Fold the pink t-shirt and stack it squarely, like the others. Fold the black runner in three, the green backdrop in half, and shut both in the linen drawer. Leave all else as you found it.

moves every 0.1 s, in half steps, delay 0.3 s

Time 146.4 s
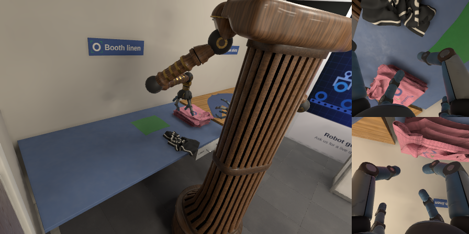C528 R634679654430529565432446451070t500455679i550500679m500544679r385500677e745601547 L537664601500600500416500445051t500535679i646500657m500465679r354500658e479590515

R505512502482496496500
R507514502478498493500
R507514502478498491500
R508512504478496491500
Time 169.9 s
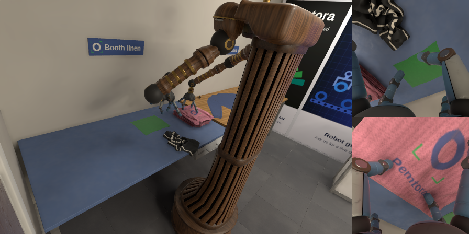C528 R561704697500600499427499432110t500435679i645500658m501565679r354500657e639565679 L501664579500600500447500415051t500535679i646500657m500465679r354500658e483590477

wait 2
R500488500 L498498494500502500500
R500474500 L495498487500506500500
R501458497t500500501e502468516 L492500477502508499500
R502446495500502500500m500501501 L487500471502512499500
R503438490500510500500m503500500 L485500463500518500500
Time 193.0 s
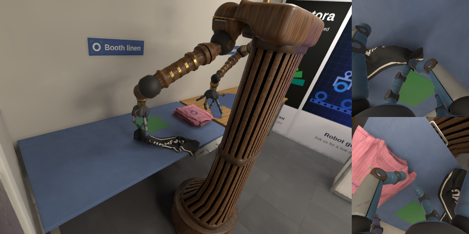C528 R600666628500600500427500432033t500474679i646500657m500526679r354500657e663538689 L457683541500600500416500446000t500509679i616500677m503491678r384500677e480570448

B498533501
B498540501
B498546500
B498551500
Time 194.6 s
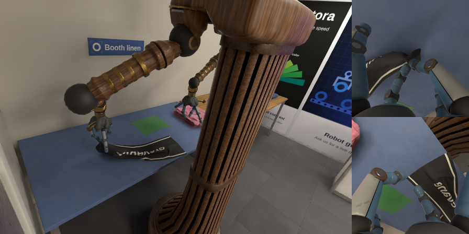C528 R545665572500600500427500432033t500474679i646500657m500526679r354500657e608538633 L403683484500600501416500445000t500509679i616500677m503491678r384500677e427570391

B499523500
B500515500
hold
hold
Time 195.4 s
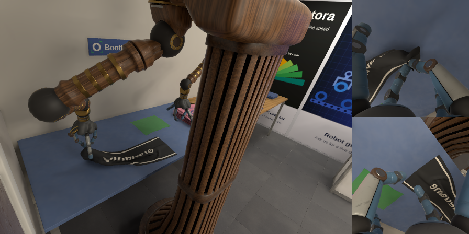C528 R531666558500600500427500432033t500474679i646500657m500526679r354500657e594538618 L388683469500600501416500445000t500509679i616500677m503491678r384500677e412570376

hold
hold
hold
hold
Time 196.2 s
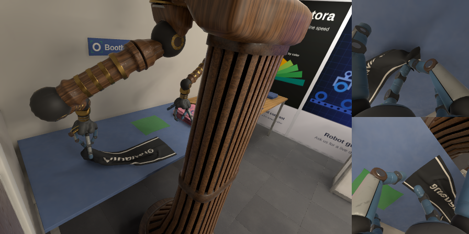C528 R531666558500600500427500432033t500474679i646500657m500526679r354500657e594538618 L388683469500600500416500445000t500509679i616500677m503491678r384500677e412570376

L495510498500498500500
L490518497500496500500
L487524498500496500500
L482530498500494500500
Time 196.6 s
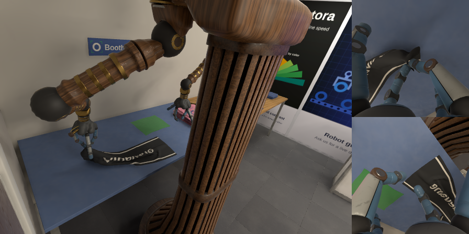C528 R531666558500600500427500432033t500474679i646500657m500526679r354500657e594538618 L388684469500600500417500445000t500509679i616500677m503491678r384500677e412570376

L480534499500494500500
L482536498501494502500
L482536498501494502500
L484536497498494501500
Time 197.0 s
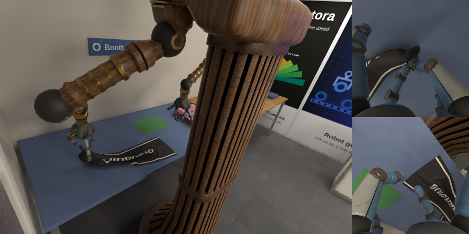C528 R531666558500600500427500432033t500474679i646500657m500526679r354500657e594538618 L384691469500600500419501441000t500509679i616500677m503491678r384500677e413574380

L485538499498494501500
L483538500501494502500
L483536500501494502500
L484536502501494502500
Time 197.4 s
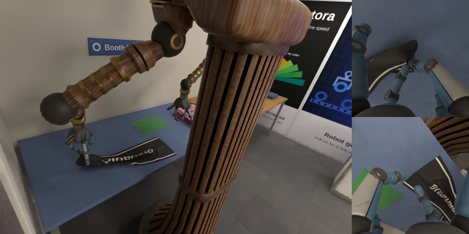C528 R531666558500600500427500432033t500474679i646500657m500526679r354500657e594538618 L380700469501600499422500438000t500509679i616500677m503491678r384500677e414578384

L484538502501494502500
L487538500501494502500
L487538500501494502500
L492534501
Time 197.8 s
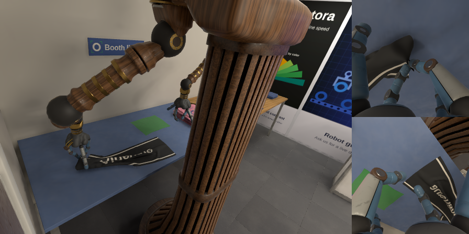C528 R531666558500600500427500432033t500474679i646500657m500526679r354500657e594538618 L375709469501600500425500434000t500509679i616500677m503491678r384500677e415583390

L494530500
L496522499
L499514498
L499506498
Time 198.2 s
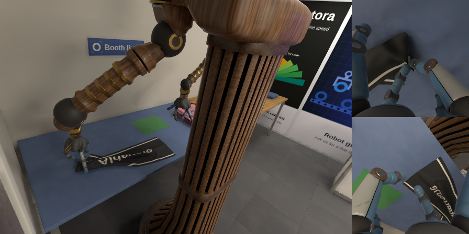C528 R531666558500600500427500432033t500474679i646500657m500526679r354500657e594538618 L373716469500600500427500432000t500509679i616500677m503491678r384500677e416586394

hold
L502498499
hold
hold
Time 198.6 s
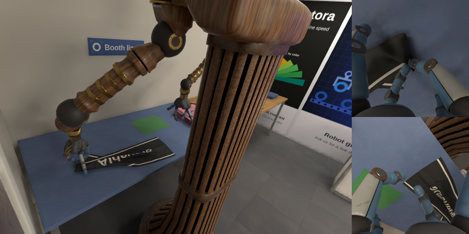C528 R531666558500600500427500432033t500474679i646500657m500526679r354500657e594538618 L372719469500600500427500432000t500509679i616500677m503491678r384500677e417588396

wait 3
L501504497t500471478i502500499m497537469r497500499
L499508496t500491490i514500492m497515486r486500493
L498506494t500517500i524500485m497487499r481500490
L498500494t500523500i522500486m497476502r478500486
L498498494t500525502i515500489m497472504r482500487
L499498496t500512501i510500493m499483504r488500490
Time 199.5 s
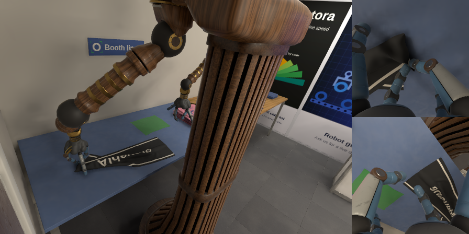C528 R531666558500600500427500432033t500474679i646500657m500526679r354500657e594538618 L372720469500600500427500432000t500510679i619500676m503491677r380500675e417588397

L499498496t500503500m500494501
L499498496t500499500i504500497
L496498495
L496500495t500499500m500500501
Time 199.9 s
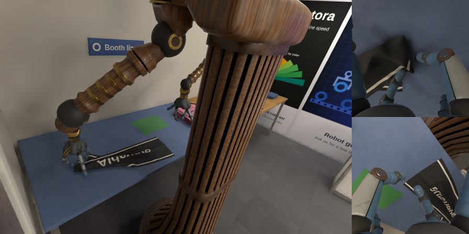C528 R531666558500600500427500432033t500474679i646500657m500526679r354500657e594538618 L371721468500600500427500432048t500534679i643500659m500467678r356500659e417588396

L498500494
L499498496
L498500494
L496500495
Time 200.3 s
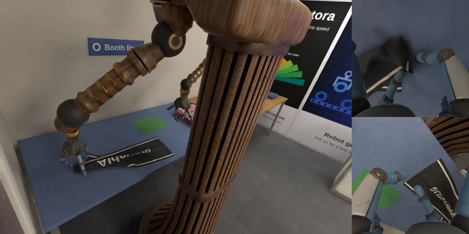C528 R531666558500600500427500432033t500474679i646500657m500526679r354500657e594538618 L370721467500600500427500432047t500533679i646500657m500467679r354500657e417588396

L496500495
L498500494
hold
L499500498
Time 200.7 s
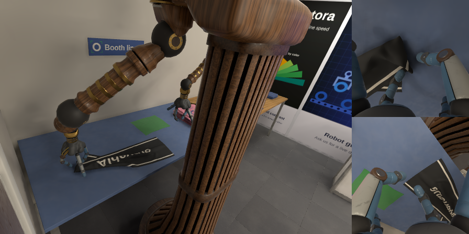C528 R531666558500600500427500432033t500474679i646500657m500526679r354500657e594538618 L369720466500600500427500432046t500533679i646500657m500467679r354500657e417588396

hold
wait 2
L502486499
L502468499e488482490
L504450501m500500499
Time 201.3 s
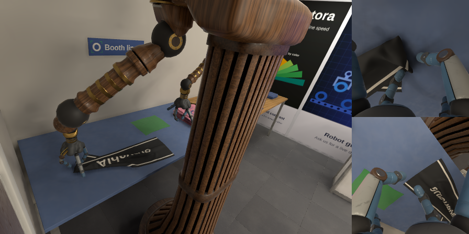C528 R531666558500600500427500432033t500474679i646500657m500526679r354500657e594538618 L369720466500600500427500432046t500533679i646500657m500467679r354500657e417588396

L507436502
L508426506
L511420507
L516418509
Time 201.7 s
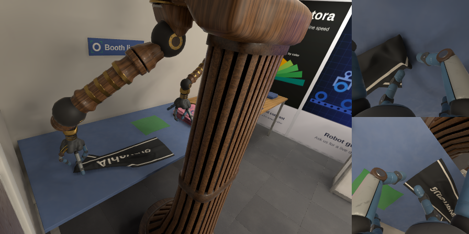C528 R531666558500600500427500432033t500474679i646500657m500526679r354500657e594538618 L369713466499600500427500432046t500533679i646500657m500467679r354500657e415583390

L519420510e482464481
L524420513
L529420515
L534422518
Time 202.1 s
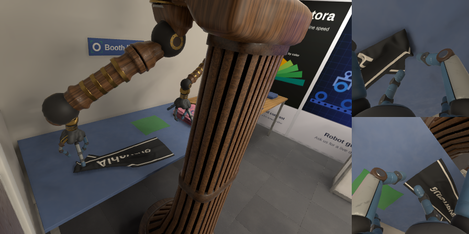C528 R531666558500600500427500432033t500474679i646500657m500526679r354500657e594538618 L371698467499600500427499432046t500533679i646500657m500467678r354500657e413578385

L537424521
L540424522
L545424524
L550426527
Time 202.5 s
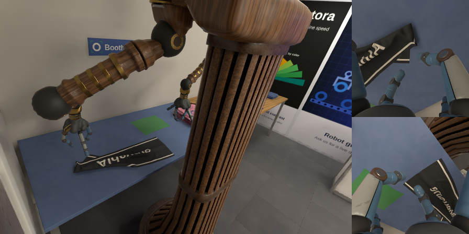C528 R531666558500600500427500432033t500474679i646500657m500526679r354500657e594538618 L377680470499600500427499432046t500533679i646500657m500467678r354500657e411570379

L555428529e482478509
L560430532
L563432533
L567434533
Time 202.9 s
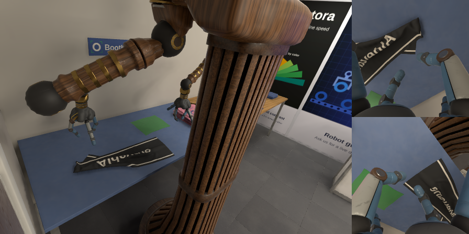C528 R531666558500600500427500432033t500474679i646500657m500526679r354500657e594538618 L387662476499600500427499432046t500533679i646500657m500467678r354500657e408564377

L572434536499500498500
L576436539
L579438542
L586442544
